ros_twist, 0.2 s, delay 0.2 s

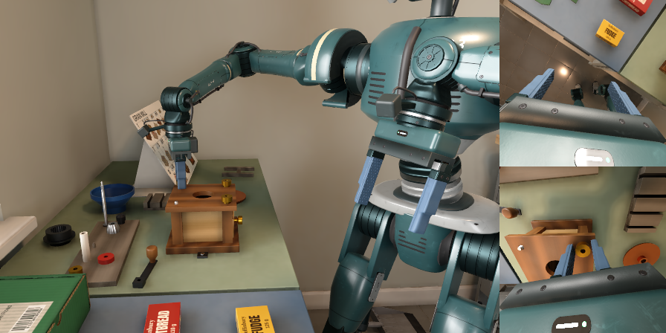R 330 -478 130, 0 0 -100, -46 -89 0, 31. L 351 93 232, 30 -11 -95, -34 -94 0, 102. Base. Camera 845 333 444, -66 -70 -28, -73 68 0

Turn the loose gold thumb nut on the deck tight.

right_twist: {linear: {x: 0.000, y: 0.000, z: 0.000}, angular: {x: 0.00, y: 0.00, z: 2.18}}
right_gripper: {position: 0.031}
left_twist: {linear: {x: 0.000, y: 0.000, z: 0.000}, angular: {x: 0.00, y: 0.00, z: 0.00}}
left_gripper: {position: 0.102}
cmd_vel: {linear: {x: 0.000, y: 0.000}, angular: {z: 0.00}}
